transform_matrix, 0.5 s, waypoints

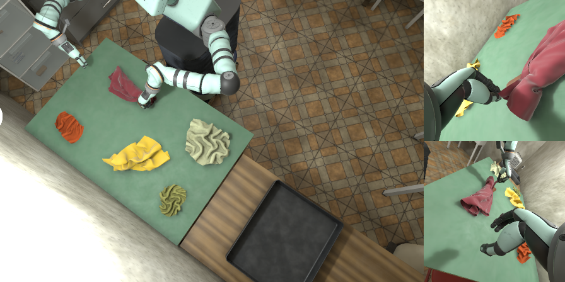R 595 -215 104, 0 0 -100, 23 97 0, 40, tips 13 13 105, 18 66 105, 3 66 105. L 582 146 59, 1 0 -100, -99 17 -1, 0, tips 10 -37 104, 18 -37 104, 4 -37 105. Base. Camera 797 667 1245, -20 -15 -97, -57 82 -1
right matrix: -0.974 0.227 0.004 0.595 0.227 0.974 0.001 -0.215 -0.004 0.002 -1.000 0.104; gripper: 0.040; thumb: 0.013 0.013 0.105; index: 0.018 0.066 0.105; middle: 0.003 0.066 0.105
left matrix: -0.169 -0.986 0.005 0.582 -0.986 0.169 -0.002 0.146 0.001 -0.006 -1.000 0.059; gripper: 0.000; thumb: 0.010 -0.037 0.104; index: 0.018 -0.037 0.104; middle: 0.004 -0.037 0.105
base: 0.000 0.000 0.000

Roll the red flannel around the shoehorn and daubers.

right matrix: -0.977 0.211 0.004 0.595 0.212 0.977 0.002 -0.216 -0.004 0.003 -1.000 0.103; gripper: 0.041; index: 0.019 0.065 0.105
left matrix: -0.168 -0.986 0.003 0.582 -0.986 0.168 0.000 0.191 0.000 -0.003 -1.000 0.067; thumb: 0.018 -0.070 0.084; index: 0.014 -0.017 0.091; middle: 0.005 -0.027 0.098
